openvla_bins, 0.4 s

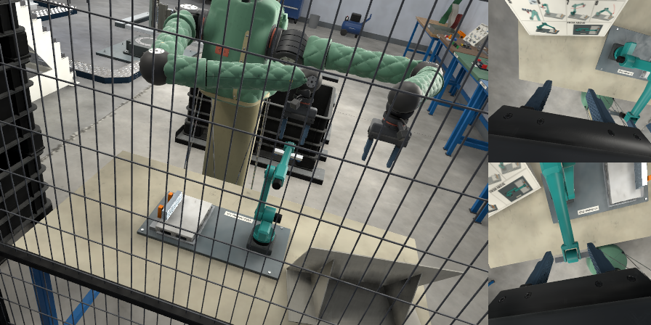R 169 -86 1286, -22 91 35, -95 -28 13, 66. L 408 -9 1120, -18 83 53, -95 -29 13, 66. Base. Camera 929, 17 -83 -54

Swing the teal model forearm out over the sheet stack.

125 142 136 135 130 127 152 128 128 128 128 128 128 153 128 128 128
